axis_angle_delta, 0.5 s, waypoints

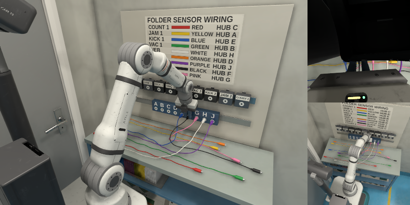R 651 -27 132, 34 3 -94, 9 -100 0, 13. Base. Camera -228 -434 671, 73 53 -43, 58 -82 -3

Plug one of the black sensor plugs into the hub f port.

position: -0.4 -0.1 0.1; gripper: 2.8
base: 0.0 0.0 0.0
